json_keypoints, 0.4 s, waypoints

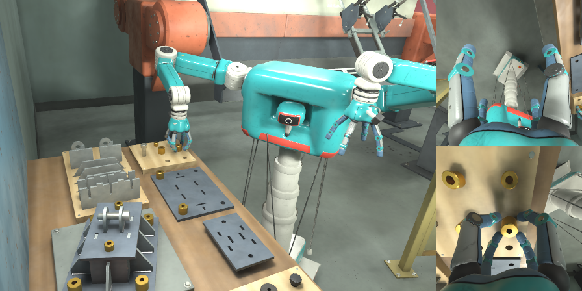R 356 -353 17, 0 0 -100, -22 98 0, 40, tips 0 -26 123, 27 0 123, 0 27 123, -27 0 123. L 419 287 242, 0 0 -100, 98 -22 0, 126, tips 0 73 123, 73 0 123, 0 -73 123, -73 0 123. Base. Camera 1361 377 616, -79 -43 -43, -51 86 7
{"right": {"points": [356.4, -353.0, 137.4, 362.6, -382.2, 17.4, 349.7, -324.1, 17.4], "thumb": [0.0, -26.4, 122.7], "index": [26.8, 0.0, 122.9], "middle": [0.0, 26.5, 122.6], "ring": [-26.8, 0.0, 123.3]}, "left": {"points": [418.9, 287.2, 362.0, 490.7, 271.6, 242.3, 348.1, 303.3, 241.7], "thumb": [0.0, 72.7, 123.1], "index": [72.8, 0.0, 123.1], "middle": [0.0, -72.8, 123.1], "ring": [-72.8, 0.0, 123.1]}, "base": [0.0, 0.0, 0.000]}

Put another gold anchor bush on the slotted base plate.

{"right": {"points": [356.3, -352.9, 137.8, 361.7, -378.6, 17.8, 350.4, -327.6, 17.8], "thumb": [0.0, -22.4, 122.7], "index": [22.8, 0.0, 122.9], "middle": [0.0, 22.5, 122.6], "ring": [-21.8, 0.0, 123.3]}, "left": {"points": [418.7, 287.1, 362.1, 490.6, 271.5, 242.4, 348.0, 303.3, 241.7]}}
